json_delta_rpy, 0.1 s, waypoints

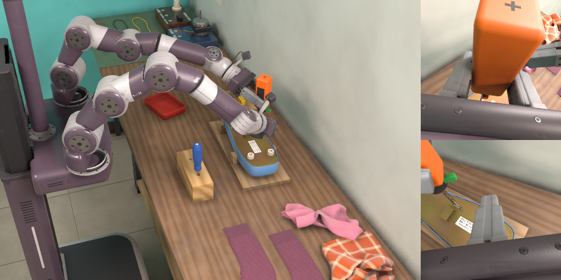R 651 -235 215, 68 48 -55, 57 -82 -1, 0. L 653 -151 261, 59 -68 -43, -75 -66 1, 46. Base. Camera 5 -1496 1206, 26 76 -60, 95 -32 1

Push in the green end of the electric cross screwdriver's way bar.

{"right": {"position": {"x": 11.4, "y": 18.4, "z": -0.4}, "rotation": {"roll": -0.1, "pitch": -0.4, "yaw": -0.7}}, "left": {"position": {"x": -2.2, "y": 12.8, "z": 2.0}, "rotation": {"roll": 0.1, "pitch": -0.1, "yaw": -5.4}, "grip": 0.39}, "base": {"forward": 0.8, "left": 0.2, "turn_left": 0.0}}
